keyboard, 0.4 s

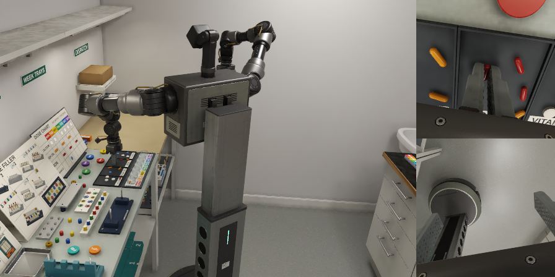R 132 644 2263, 0 100 0, 82 0 58, 110. L -474 1015 1893, 0 100 0, 14 0 99, 7. Base. Camera 1932, 2 41 91, 100 -5 0

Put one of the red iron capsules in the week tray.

L> d15 r24 s19 e6
